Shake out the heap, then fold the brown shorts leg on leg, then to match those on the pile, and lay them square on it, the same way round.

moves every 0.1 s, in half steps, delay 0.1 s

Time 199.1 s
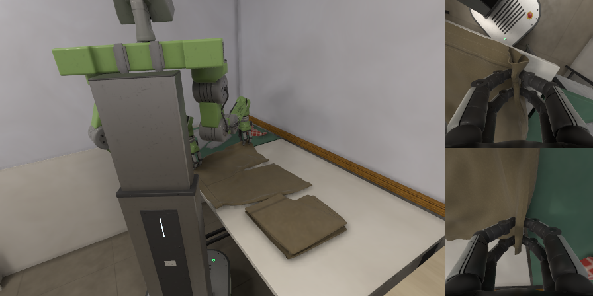C526 R531657585506600498464504593000t519491646i518507647m482507646r482491646e503598514 L455662527507600498427506568001t518503647i518486647m482491647r482507647e395622481

R509456477505496495500 L503478492505510495500
R511454472503496496500 L503478492505510495500
R512452468503496494500 L503478490505508495500
R514454466505496493500 L503480490505508495500
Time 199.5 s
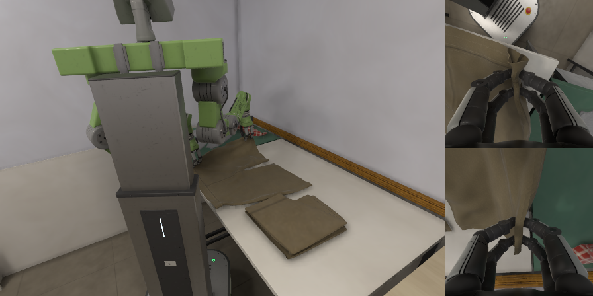C526 R534647580509600503461501592000t519491646i518507647m482507646r482491646e502597508 L456657526510600501432506574001t519503647i518486647m482491647r482507647e394621480

R515456464505496495500 L503480490506508497500
R517456463503496496500 L503480490504508498500
R517458463501496496500e497502478 L503482490504508498500
R514462466501498496500e497508480 L503484492504508498500
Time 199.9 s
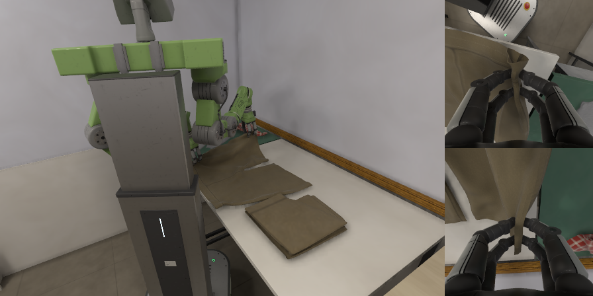C526 R538637573513599507458499591000t519491646i518507647m482507646r482491646e500596500 L457653524512599504437504578001t519503647i518486647m482491647r482507647e393621479

R514466466503498496500e498508482 L503484492504506498500
R512468470e498502484 L503486492504506498500
R511474474502498498500e501500490 L501490492
R506484485e501502494 L499494496500502498500
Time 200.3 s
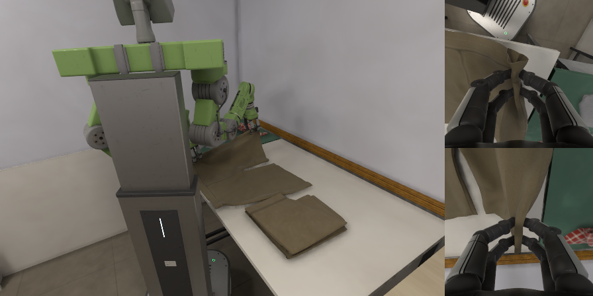C526 R541630566516598510457498590000t519491646i518507647m482507646r482491646e500597496 L458650523514599506441503581001t519503647i518486647m482491647r482507647e392620478

L500498498
hold
hold
hold
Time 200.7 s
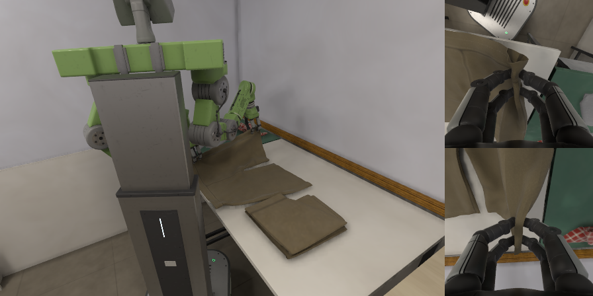C526 R542629565516598510456498590000t519491646i518507647m482507646r482491646e500598495 L458649523515599506441504581001t519503647i518486647m482491647r482507647e392620478

hold
L498500496
L496500497
hold
hold
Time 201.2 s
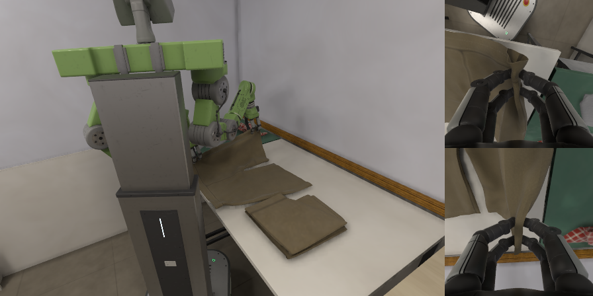C526 R541629565516598510456498590000t519491646i518507647m482507646r482491646e500598495 L458649522515599506441504581001t519503647i518486647m482491647r482507647e392620478

hold
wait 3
B495497500
B486492500
L501498494 B475486500
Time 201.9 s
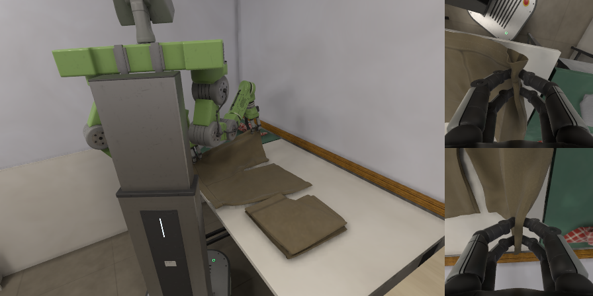C526 R542629565516598510456498590000t519491646i518507647m482507646r482491646e500598494 L458649522515599506441504581001t519503647i518486647m482491647r482507647e392620477

R504496487 B465480500
B456475500
B450472500
B447469501
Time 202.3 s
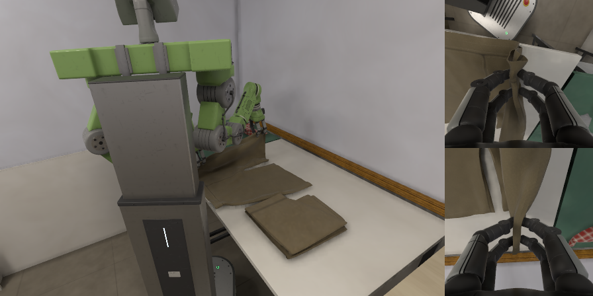C526 R549629550516598510456498590000t519491646i518507647m482507646r482491646e508598479 L466649507515599506441504581001t519503647i518486647m482491647r482507647e400620462

B446469501
B447469500
L498500500502500500500 B450472500
B456475500
